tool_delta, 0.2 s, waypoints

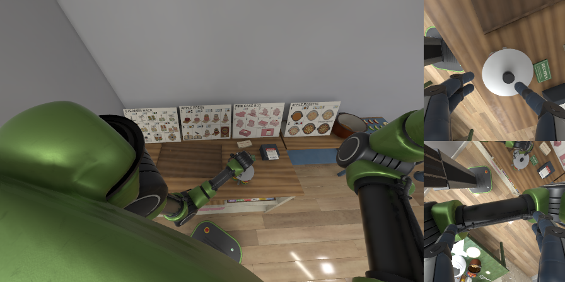R 300 206 17, 0 100 0, 54 0 84, 126, tips 0 -75 146, 12 74 147, -12 74 147. L 185 829 385, 0 100 0, 47 0 88, 69, tips 0 44 145, 12 -42 147, -12 -43 147. Base. Head 33 54. Camera 1819, 0 81 59, 100 0 0

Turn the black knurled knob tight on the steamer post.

R500500500500500500500 L517454484501500484501t500500500i500500500m500500500 B500500500
